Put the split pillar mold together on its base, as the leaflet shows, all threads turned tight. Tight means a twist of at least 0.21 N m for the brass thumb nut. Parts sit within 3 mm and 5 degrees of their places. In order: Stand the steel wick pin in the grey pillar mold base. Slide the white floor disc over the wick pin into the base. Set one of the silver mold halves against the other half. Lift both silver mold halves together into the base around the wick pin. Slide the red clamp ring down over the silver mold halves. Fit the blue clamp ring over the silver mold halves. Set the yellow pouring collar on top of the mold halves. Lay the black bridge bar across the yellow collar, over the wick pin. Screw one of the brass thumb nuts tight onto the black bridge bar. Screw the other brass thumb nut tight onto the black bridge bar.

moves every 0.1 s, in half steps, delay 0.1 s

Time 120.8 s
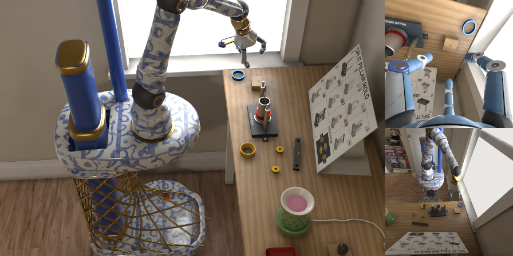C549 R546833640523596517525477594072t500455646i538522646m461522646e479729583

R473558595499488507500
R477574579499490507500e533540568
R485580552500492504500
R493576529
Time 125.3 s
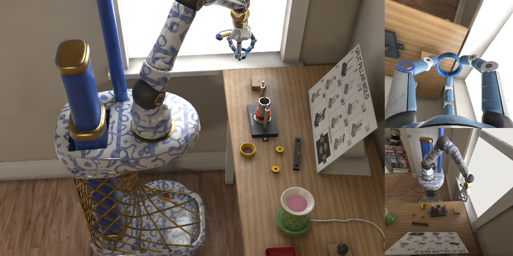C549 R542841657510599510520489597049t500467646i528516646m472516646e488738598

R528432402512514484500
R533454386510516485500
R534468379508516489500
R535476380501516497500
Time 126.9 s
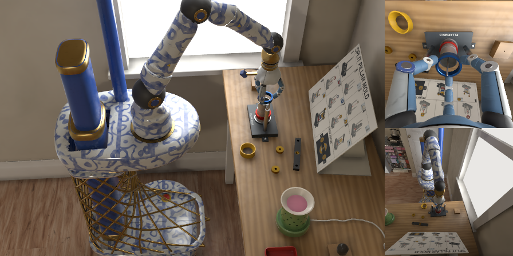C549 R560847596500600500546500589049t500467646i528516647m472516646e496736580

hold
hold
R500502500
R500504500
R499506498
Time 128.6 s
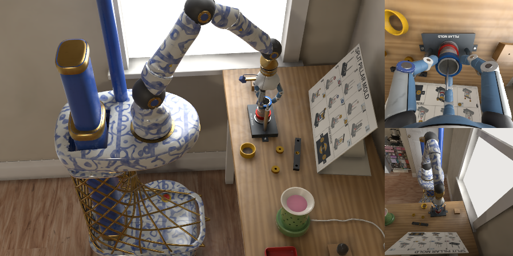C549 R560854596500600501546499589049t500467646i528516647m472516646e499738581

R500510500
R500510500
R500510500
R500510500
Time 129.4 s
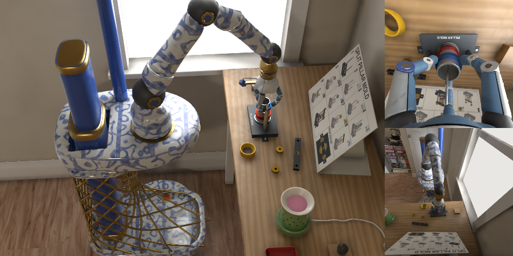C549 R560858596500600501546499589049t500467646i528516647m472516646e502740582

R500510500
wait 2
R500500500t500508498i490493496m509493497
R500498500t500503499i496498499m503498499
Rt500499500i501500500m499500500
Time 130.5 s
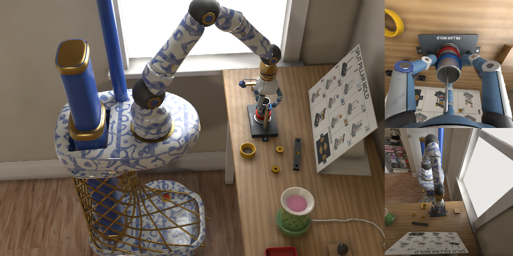C549 R560859596500600501546499589056t500464647i531518647m469518647e503740582

R499476498499500498500t500492500i507504500m493504500
R499456498t500492500i507504500m493504500
R498436501500500496500t500494500
R500418500502500495500m497502500
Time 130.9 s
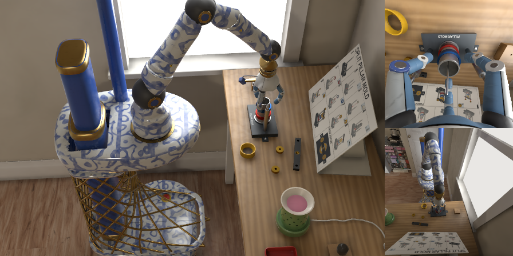C549 R560851596502600500546498589073t500455647i538522647m461522647e497736581

R500400500502500495500
R497392495501500493500
R489390481500502488500
R479404457503504485500
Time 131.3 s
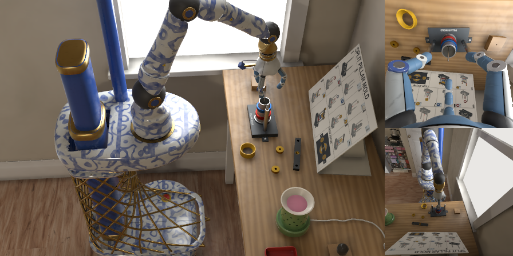C549 R559829595509600502547495588075t500454647i539523647m460523647e484729575

R464446426503506480500
R454490404502506478500
R450522397499508482500
R454542400497508490500
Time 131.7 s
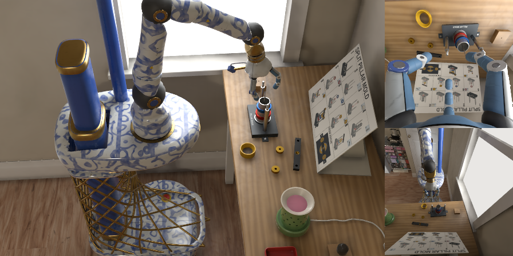C549 R552823579522597503549486586075t500454647i539523647m460523647e469724566

R460562410496508497500
R466576425496506500500
R475592446494504501500
R484596468496504502500
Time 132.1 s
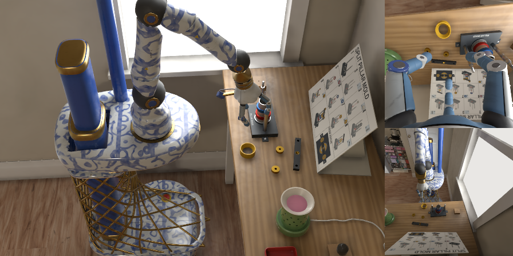C549 R544837561525597500552486584075t500454647i539523647m460523647e465724563

R491592484
R497576495
R499556498
R500536500
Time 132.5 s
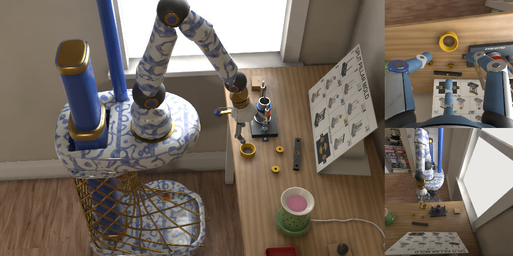C549 R543855558524597498554488584075t500454647i539523647m460523647e480727565

R498518501
hold
hold
hold
R502510499501500511500
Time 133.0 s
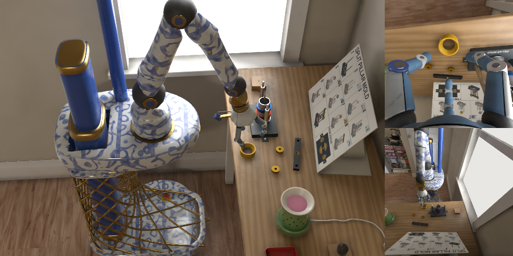C549 R542858558524597498554488584075t500454647i539523647m460523647e485728565

R504526498501500522500
R506546499501500531500e573536517
R506560499502500533500e587548516
R504564500503500521500e579548507
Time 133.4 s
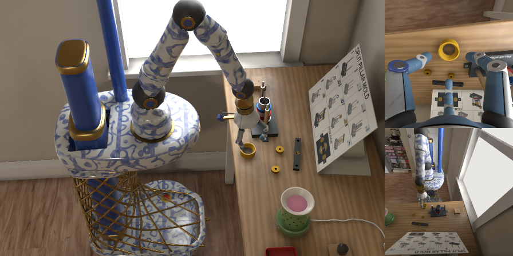C549 R543864558511599499555495583075t500454647i539523647m460523647e494732567

R503560501501500511500t500503500i497499500m502499500
R500546500t500505500i496498500m504498500
R500532500t500505500i496498500
Ri496498500m504498500
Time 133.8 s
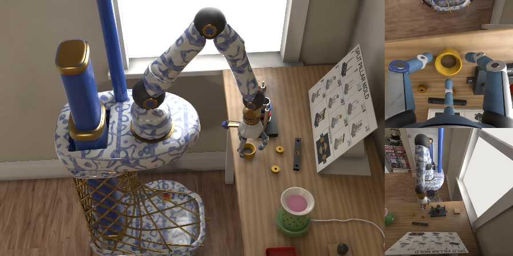C549 R543877558500600500555501583070t500458647i537521647m463522647e508742568

R500504500t500510498i487493497m513493497
Rt500502500i497498500m502499500
Rt500499500i502501500
Rt500500501i499499501m500500501
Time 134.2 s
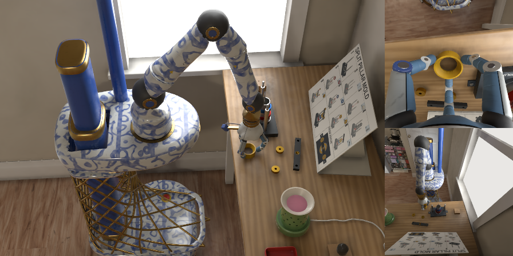C549 R543878558500600500555500584055t500463646i530518646m470518646e509742567

Rt500506499i492495498m508495498
Rt500511497i486492496m514492496
Rt500501500i500500501m500500501
Rt500504499i496498499m504498499
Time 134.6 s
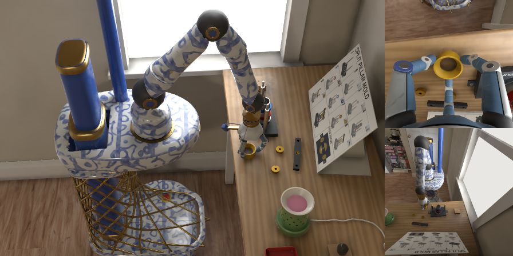C549 R543878558500600500555500583053t500464646i529517646m470517646e509742567

Rt500508498i490494497m510494497
Rt500511497i485491495m514491495
Ri486492495
hold
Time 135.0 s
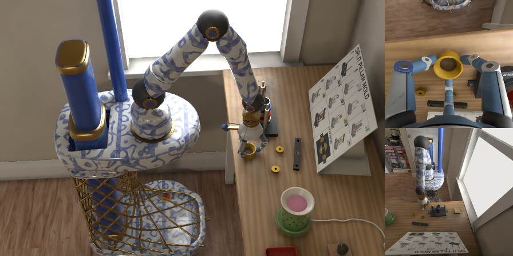C549 R543878558500600500555500583053t500465646i529517646m470517646e509742567

Rm514493496
hold
R500496500
R500480500
R500462500501500497500
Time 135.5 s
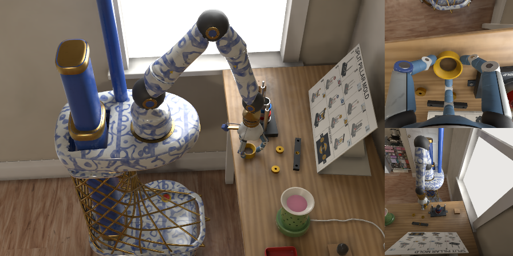C549 R543878558500600500555500583052t500465646i528516646m470517646e509742567

R500440500500500496500
R498420501
R497402499500500496500
R500390500500498496500
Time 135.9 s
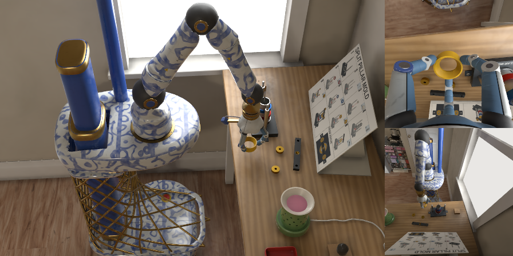C549 R543866558502600500555499583052t500465646i529516646m470517646e498735568

R503384505499498494500
R507382517500498491500
R514392533502498487500
R523404554502496483500
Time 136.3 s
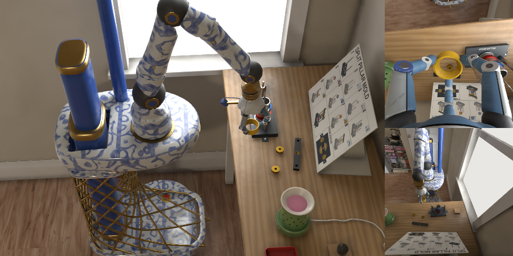C549 R544842559508600500554496584052t500465646i529516646m470517646e477726566

R535430579504494482500
R541458596503494485500
R550480607501492497500
R550496607500492509500
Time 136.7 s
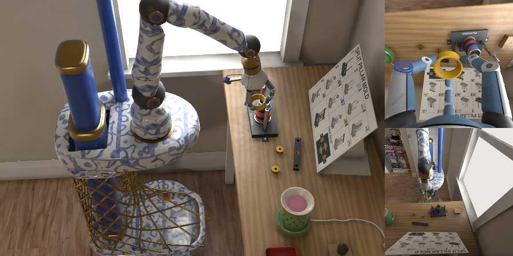C549 R550827574520598502550488586052t500465646i529516646m470517646e468724565

R542530593499492519500
R533560573499494523500
R521576543497496520500
R509574516498498513500
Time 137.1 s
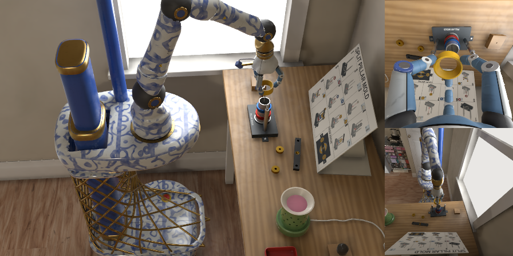C549 R559834596506600501546496588052t500465646i529516646m470517646e489732577

R501558502499500507500
R500540500500500504500e522516515
R500522500
hold
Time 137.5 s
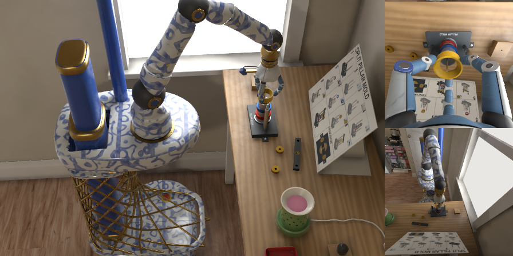C549 R560845596500600500546500589052t500465646i529516646m470517646e495735580

hold
hold
hold
R500502500
R500504500
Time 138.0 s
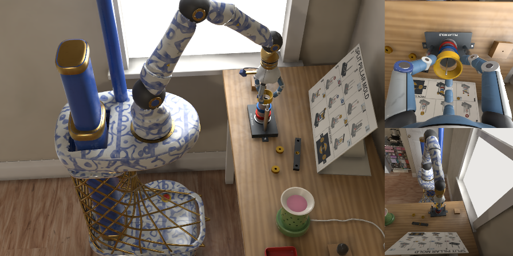C549 R560846596500600500546500589052t500465646i529516646m470517646e495736581

R500506500499500498500
R501506497
R499508498
R500510500
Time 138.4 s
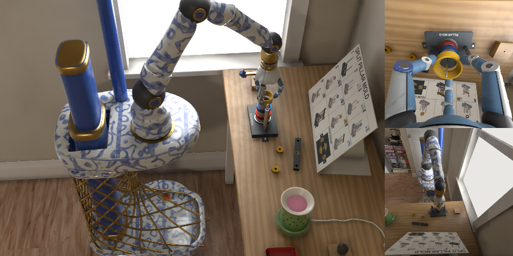C549 R560847596501600500546500589052t500465646i529516646m470517646e496736581

R500510500
R500510500
R500510500
R500510500
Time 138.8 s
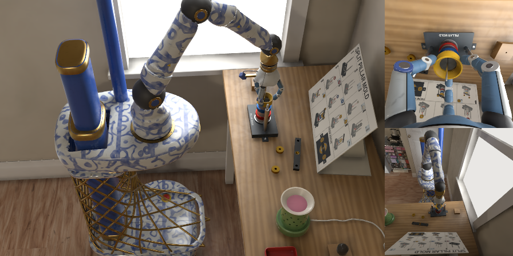C549 R560850596501600500546500589052t500465646i529516646m470517646e497737582

hold
hold
R500500500
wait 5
R500498500t500506499i493496498m508496498
Rt500501500i499500500m501500500
R500498500t500499500i501500500m499500500
Rt500499500i501501500m499501500
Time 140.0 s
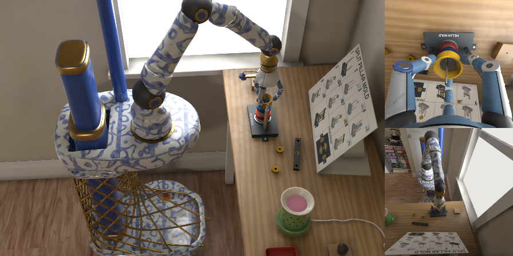C549 R560850596501600500546500589054t500464646i530517646m469517646e497737582

Rt500498500i501501500m498501500
Rt500497500i502501500m498501500
Rt500497500i502501500m497501500
R500490500502500499500t500501500i499500500m501500500
R500472500t500508499i490495498m510495498
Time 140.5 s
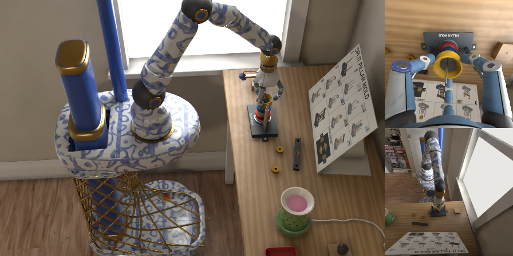C549 R560850596501600500546500589060t500460646i532518646m467519647e497737582

R499448498503500496500t500501500i499500500m501500500
R500426500502500492500t500501500i499499500m502499500
R503408494503506489500t500500501i504502501m498501501
R511396483504514486500
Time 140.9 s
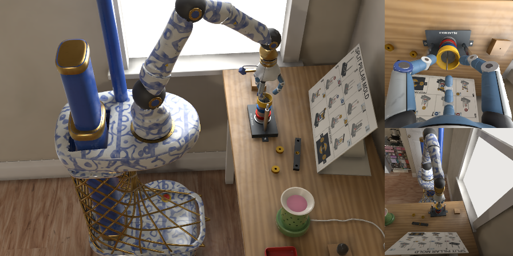C549 R560840596504600501546497589053t500463646i528517646m470517646e491733579

R522412465506528483500
R535454447509546479500
R546496434511558478500
R551518426514564481500
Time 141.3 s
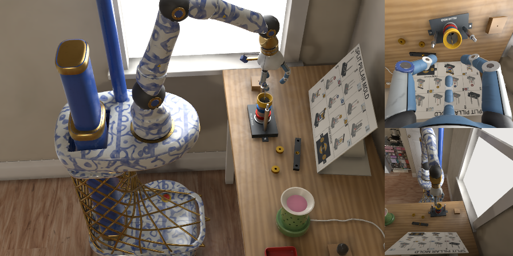C549 R565823590517598504562486577054t500465647i530518646m470517647e481728573

R552526425515564485500
R553534423515564490500
R555540422516566496500
R555544422514566501500
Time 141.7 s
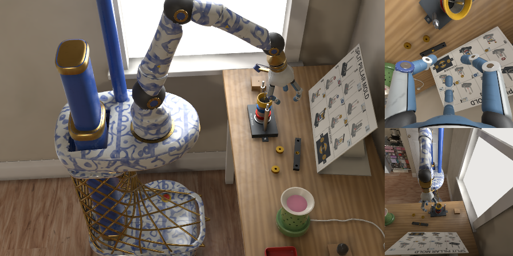C549 R576828574529596503587472539054t500465647i530518646m470517647e486730572

R553556427513562507500
R548576434511556508500
R536588450507544505500
R523588467504528503500
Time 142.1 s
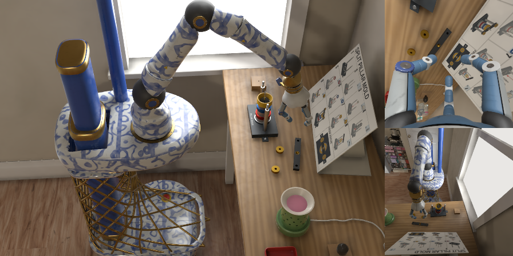C549 R587840559526597500596474494054t500465647i530518646m470517647e502738572

R511574487501512502500
R503558496500504500500
R500538500e516516505
hold
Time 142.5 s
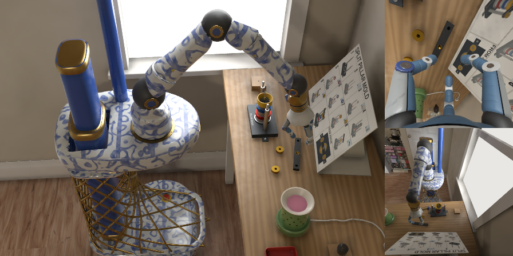C549 R590857554524597498595476481054t500465647i530518646m470517647e513747572

hold
hold
R498500501
R500506500500500504500
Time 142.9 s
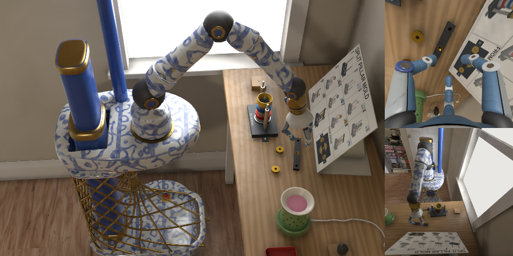C549 R590858554524597498595476481054t500465647i530518646m470517647e513747572

R502514499501500511500
R504528498502498520500
R504540498501498527500
R503552496501498527500
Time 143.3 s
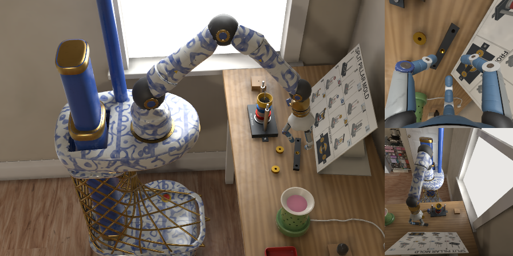C549 R590863554514599499597486482054t500465647i530518646m470517647e517751573

R503558496503500521500
R501558497501500513500
R500550500501500506500
R498540501t500506500i496498500m504497500
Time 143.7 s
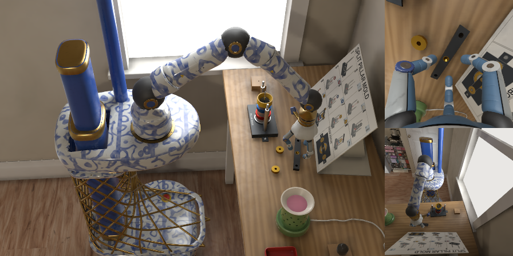C549 R590875554500600500598500482054t500465647i530518646m470517647e526763572

R500528500
R500518500i496498500m504498500
Rt500503499i497498499m504498499
Rt500507498i492495498m508496498
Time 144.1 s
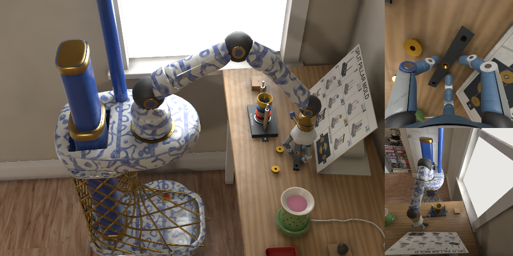C549 R590880554500600500598500482044t500471647i526516646m474515647e529767571

R500500500t500500499i499499500m501500500
Rt500498501
Rt500502501i499499501m502499501
Rt500503501i497498501
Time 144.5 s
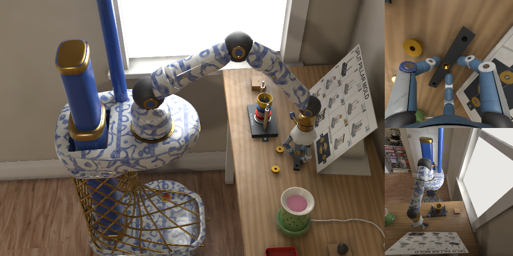C549 R590880554500600500598500482039t500472647i524514646m477514646e529767571

Rt500505500
Rt500505500i496498500m504497500
Rt500501500i495497500m504497500
Rm500499500
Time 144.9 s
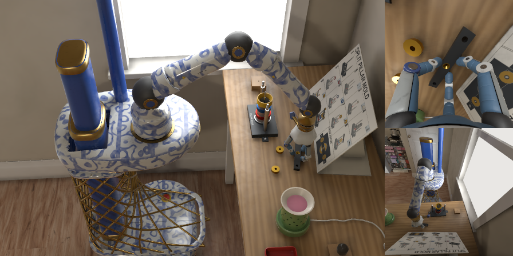C549 R590880554500600500598500482031t500476647i520512647m480512647e529767571

Ri495497499
Ri494496499
Rt500505498i496497498m505497498
Rt500508497i493495496m509495496
Rt500509497i492495496m510495496
Rm506495497
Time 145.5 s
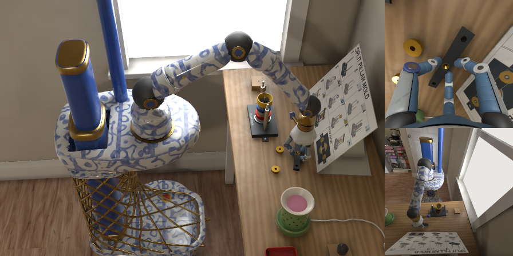C549 R590880554500600500598500482026t500476647i516510646m483511646e529767571

Ri495494497m503495499
hold
Ri497493497
R500490500
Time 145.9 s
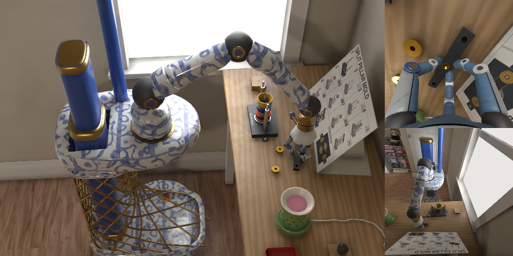C549 R590880554500600500598500482023t500476647i514510646m485510646e529767571

R500472500499500498500
R498448501i495495497m505496497
R498426501500500496500
R499406498499500494500
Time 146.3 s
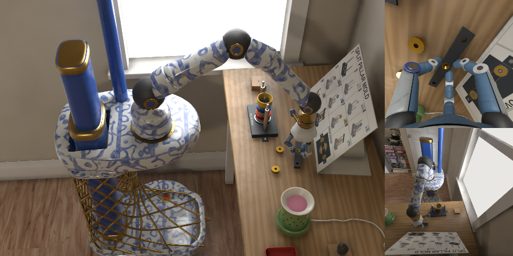C549 R590875554501600500598499482023t500476647i514510645m485510646e527763572

R499388498499500494500
R496378502499500494500
R497376506500498491500
R491380516500496488500m503495498e437442510
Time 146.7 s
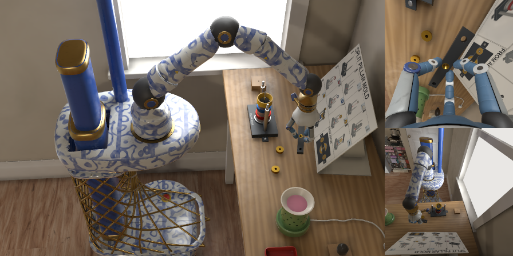C549 R590852554507600499598493482022t500476647i514510645m487510645e517751572

R481384531500496484500
R466402555500492479500
R453430576501488477500
R443454595501486481500
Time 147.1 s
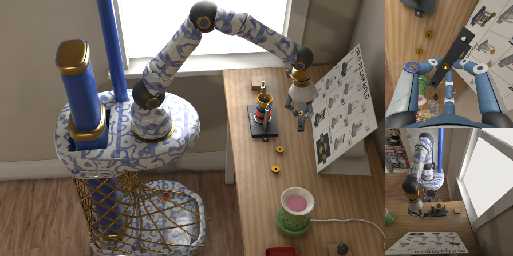C549 R586828560519598500597482486022t500476647i513510645m486510645e500737574

R439472605500486491500
R440486606499484507500
R443502604497484524500
R454522590497486531500
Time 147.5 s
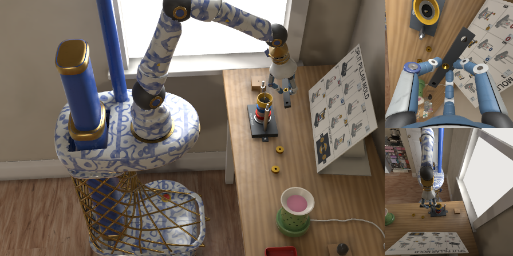C549 R574821581526597503597474496022t500476647i513510645m486510645e483729575

R468546566495490532500
R482556537497494527500
R494552517497498520500
R498536505499500510500
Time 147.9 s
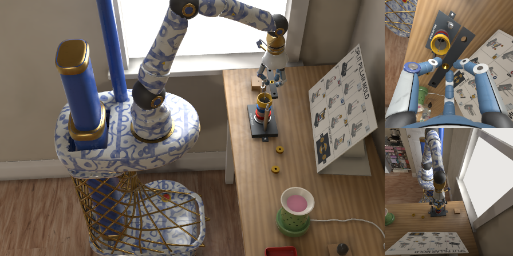C549 R566831596503600500600497504022t500476647i513510645m486510645e492735584

R500518500500500504500
hold
hold
R500498500
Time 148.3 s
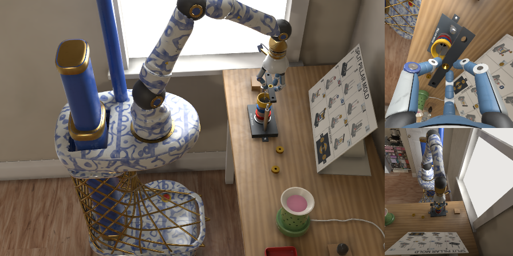C549 R566834597500600500600500504022t500476647i513510645m486510645e494736584

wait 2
R492500498499500503500
R484502495499498507500
R481502495500498509500
R481502495500500509500
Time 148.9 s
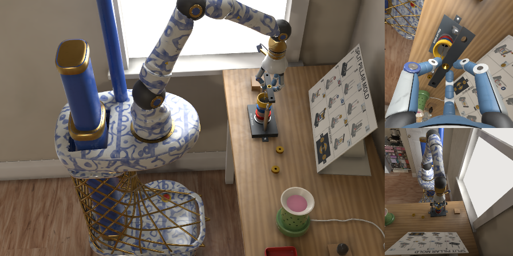C549 R563835596497600499600503505022t500476647i513510645m486510645e494736584

R488506495499500507500m504496498
R495510498
R500514500
R500514500
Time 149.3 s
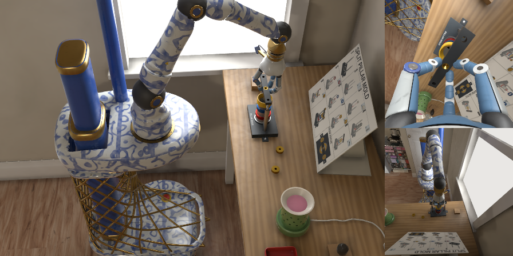C549 R561836595493600499600507505022t500476647i513510645m486510645e494736584

R502510504
R503506505
R503502505
R501500502
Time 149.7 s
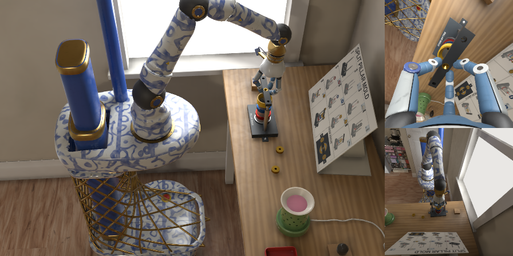C549 R561838596493600499600507505022t500476647i513510645m487510645e495737585

hold
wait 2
R500500500
R500502500
R500506500
